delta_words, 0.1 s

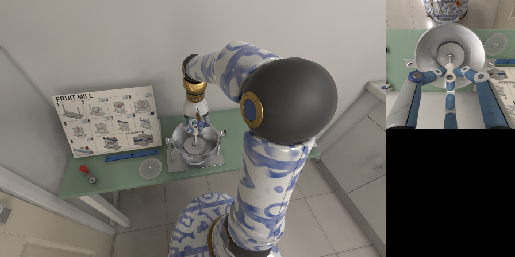R 8 507 432, 1 100 -1, -94 1 34, 17, tips 0 -18 146, 14 8 146, -14 8 146. Base. Head -11 50. Camera 1548, 0 77 64, 100 0 0

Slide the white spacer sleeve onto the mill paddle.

R down 17 away 1 tipaway 0 close 14t500515492i482488489m517487489 B500500500
